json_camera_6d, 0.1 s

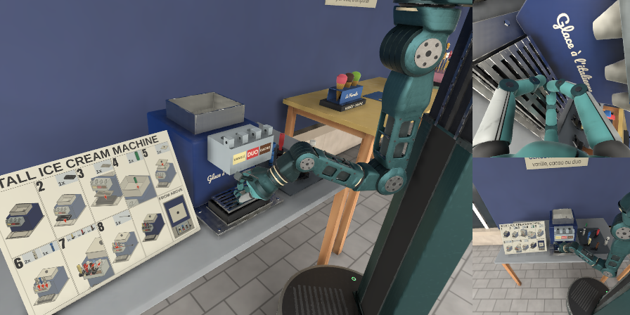R 14 95 915, -55 20 81, 49 -70 51, 10, tips 0 -19 151, 0 0 148, -18 10 152. Base. Camera 1312, 5 -88 -47
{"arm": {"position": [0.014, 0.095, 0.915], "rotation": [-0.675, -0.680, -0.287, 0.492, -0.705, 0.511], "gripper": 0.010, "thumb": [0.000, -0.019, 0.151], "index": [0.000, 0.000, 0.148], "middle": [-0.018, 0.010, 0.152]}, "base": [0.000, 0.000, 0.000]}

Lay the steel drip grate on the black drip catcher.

{"arm": {"position": [0.013, 0.099, 0.917], "rotation": [-0.682, -0.674, -0.284, 0.482, -0.706, 0.519], "gripper": 0.000, "thumb": [-0.001, -0.003, 0.144], "index": [0.001, -0.001, 0.148], "middle": [-0.002, -0.007, 0.140]}, "base": [0.000, 0.000, 0.000]}
